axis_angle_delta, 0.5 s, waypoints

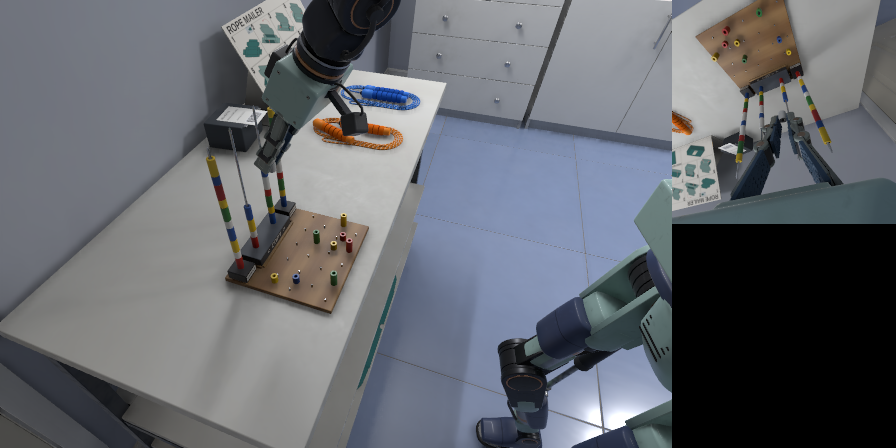R 641 -122 1036, 47 -18 -86, 37 93 1, 12. Camera 482 362 1379, 9 -71 -70, -99 -11 -1

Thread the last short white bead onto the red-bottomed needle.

position: 3.9 -1.1 7.4; rotation: -0.05 0.02 1.00 7.0; gripper: 0.9
